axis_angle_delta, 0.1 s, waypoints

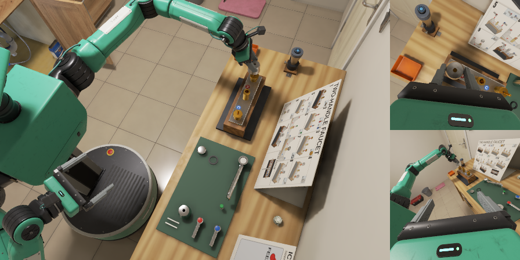R 389 -53 1180, 27 90 -35, 91 -36 -23, 110. L 651 614 993, 47 15 -87, 29 -96 0, 46. Base. Camera 798 -145 1937, -24 38 -90, 91 40 -7

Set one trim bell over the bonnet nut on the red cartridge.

right position: 0.0 0.0 0.0; rotation: 0.68 -0.70 0.21 0.1
left position: 0.7 0.2 -2.3; rotation: 0.19 -0.32 -0.93 0.6; gripper: 3.6
base: -0.1 -0.1 0.0
